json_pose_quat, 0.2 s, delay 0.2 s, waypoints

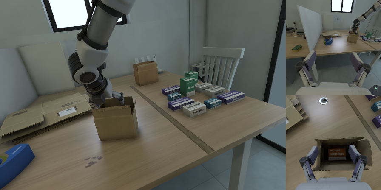R 735 -366 138, 23 -58 -78, -93 -36 -1, 87. L 608 355 256, 57 -82 -7, -82 -57 0, 96. Camera 385 55 369, 40 -83 -38, -91 -38 -13
{"right": {"position": [0.735, -0.366, 0.138], "rotation": [0.185, 0.777, -0.537, 0.273], "gripper": 0.087}, "left": {"position": [0.608, 0.355, 0.256], "rotation": [0.317, 0.648, -0.338, 0.604], "gripper": 0.096}}

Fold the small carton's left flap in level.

{"right": {"position": [0.721, -0.372, 0.120], "rotation": [0.189, 0.774, -0.538, 0.275]}, "left": {"position": [0.609, 0.355, 0.256], "rotation": [0.316, 0.649, -0.338, 0.604]}}
